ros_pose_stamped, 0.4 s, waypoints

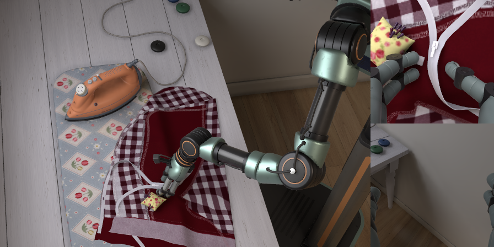R 378 -349 258, 85 -31 -43, -16 -92 35, 126, tips 0 -75 146, 12 74 147, -12 74 147. L 368 501 43, 28 20 -94, 48 -88 -4, 32, tips 0 25 145, 12 -24 147, -12 -24 147. Camera -117 1361 1650, 28 -54 -79, -84 -54 8
right_pose: {position: {x: 0.3779, y: -0.3488, z: 0.2584}, orientation: {x: 0.845, y: 0.023, z: 0.497, w: 0.196}}
right_gripper: {position: 0.1261}
right_thumb: {thumb_x: 0.0000, thumb_y: -0.0749, thumb_z: 0.1456}
right_index: {index_x: 0.0115, index_y: 0.0736, index_z: 0.1467}
right_middle: {middle_x: -0.0115, middle_y: 0.0736, middle_z: 0.1467}
left_pose: {position: {x: 0.3682, y: 0.5015, z: 0.0434}, orientation: {x: -0.955, y: -0.240, z: -0.161, w: 0.064}}
left_gripper: {position: 0.0318}
left_thumb: {thumb_x: 0.0000, thumb_y: 0.0249, thumb_z: 0.1454}
left_index: {index_x: 0.0115, index_y: -0.0240, index_z: 0.1466}
left_middle: {middle_x: -0.0115, middle_y: -0.0240, middle_z: 0.1466}

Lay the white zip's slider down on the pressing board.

right_pose: {position: {x: 0.3779, y: -0.3486, z: 0.2585}, orientation: {x: 0.845, y: 0.022, z: 0.498, w: 0.196}}
left_pose: {position: {x: 0.3686, y: 0.5019, z: 0.0466}, orientation: {x: -0.955, y: -0.240, z: -0.161, w: 0.064}}
left_gripper: {position: 0.0298}
left_thumb: {thumb_x: 0.0000, thumb_y: 0.0225, thumb_z: 0.1454}
left_index: {index_x: 0.0115, index_y: -0.0214, index_z: 0.1467}
left_middle: {middle_x: -0.0115, middle_y: -0.0215, middle_z: 0.1467}
